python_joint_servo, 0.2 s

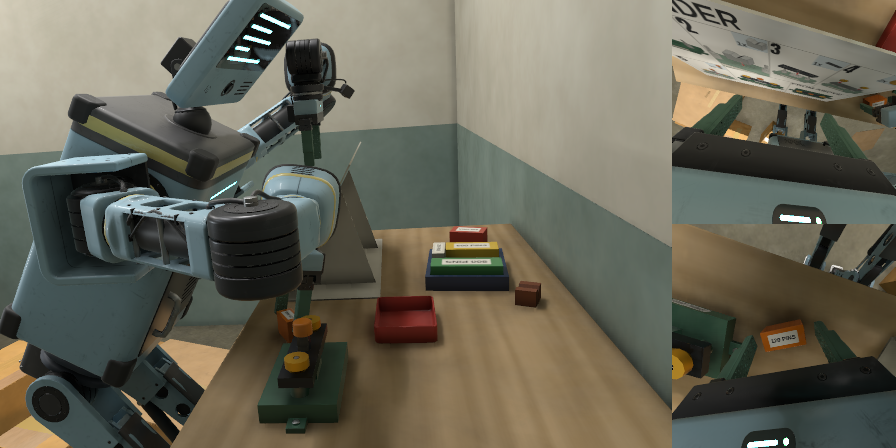R joints 120 41 -90 135 -79 95 -115, 309 -162 896, -19 -11 -98, -50 87 0, 81. L joints 150 44 -76 125 129 -104 88, 324 170 1123, 0 0 -100, 0 -100 0, 110. Torso joints 370. Base. Camera 493 -1008 1261, -11 97 -24, 99 9 -8
right.servo_j([2.086, 0.717, -1.576, 2.361, -1.375, 1.664, -2.009])
right.gripper.move(0.081)
left.servo_j([2.610, 0.767, -1.324, 2.173, 2.245, -1.821, 1.543])
left.gripper.move(0.110)
torso.move(0.370)
base.move(0.000, 0.000, 0.000)

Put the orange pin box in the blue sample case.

right.servo_j([2.087, 0.717, -1.575, 2.361, -1.374, 1.664, -2.010])
right.gripper.move(0.043)
base.move(0.000, 0.000, 0.001)
